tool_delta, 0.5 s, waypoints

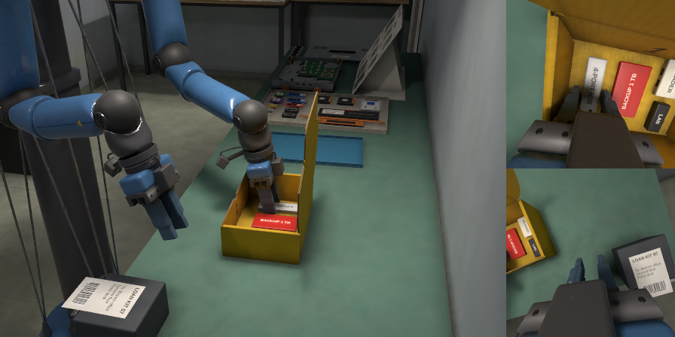R -150 514 744, 35 92 -16, -40 0 -92, 27. L 32 639 1017, 20 98 -4, -20 1 -98, 42. Base. Camera 657, -1 47 88, 100 2 0

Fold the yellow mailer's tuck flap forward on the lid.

R519478489500500500473 L506500474500500500501 B500500500
